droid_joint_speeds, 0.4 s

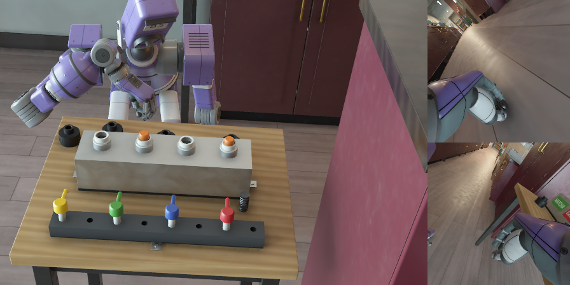R joints 133 29 -45 121 92 -95 25, 473 1 770, 0 1 -100, 41 91 1, 5, tips 15 37 124, 24 57 125, 6 57 125, -10 40 66. L joints 26 11 -15 51 -45 -48 128, 194 337 20, -14 3 -99, -23 -97 0, 16, tips 15 -31 124, 24 -63 126, 6 -62 125, -10 -40 61. Torso joints 16. Base. Camera 1871 30 1789, -77 11 -63, 9 99 5

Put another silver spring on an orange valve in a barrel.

[0.00, 0.00, 0.00, 0.00, 0.00, 0.00, 0.00, 0.94, 0.000, 0.000, 0.000, 0.000, 0.000, 0.000, 0.000, 0.000, 0.000, 0.000, 0.000, 0.000, -0.29, 0.07, 0.08, 0.63, 0.18, -0.24, -0.30, 0.98, 0.000, 0.000, 0.000, 0.000, 0.000, 0.000, 0.000, 0.000, 0.000, 0.000, -0.001, -0.008, 0.000, 0.000, 0.000, 0.000]
